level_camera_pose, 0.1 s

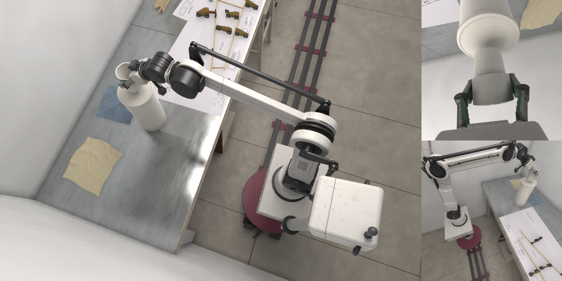R -365 862 571, -70 64 32, -42 0 -91, 76. Base. Camera 2121, -5 94 33, 100 5 0
R409715393430564532458500409076 B500500500

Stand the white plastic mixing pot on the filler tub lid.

R405719393431564533458500409067
